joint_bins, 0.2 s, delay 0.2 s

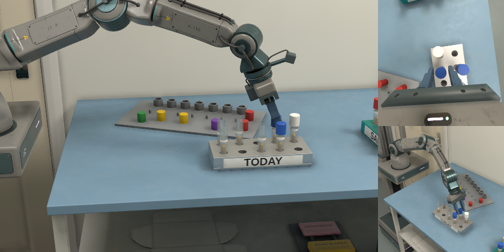R joints -6 63 -34 51 41 53 -23, 825 -92 950, 38 -1 -93, -4 -100 -1, 36. Torso joints 531. Base. Camera 501 -1449 1492, 7 92 -38, 100 -8 -1

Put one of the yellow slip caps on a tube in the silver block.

120 115 128 146 125 126 125 84 128 128 128 128
